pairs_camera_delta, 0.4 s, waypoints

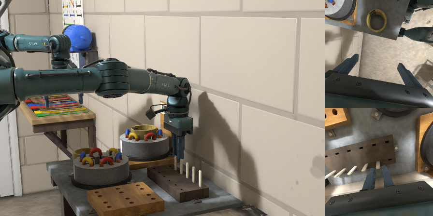R 49 142 1493, 2 98 20, -41 -17 90, 20. L -351 -21 1736, 3 98 21, -92 11 -38, 110. Base. Camera 1367, -2 -98 -20

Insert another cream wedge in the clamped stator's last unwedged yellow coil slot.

R: position x=+0 y=+4 z=+1 rotation rx=+0.0 ry=+0.0 rz=-0.1 | L: position x=+0 y=+0 z=+0 | base forward=+0 left=+0 turn_left=+0.0
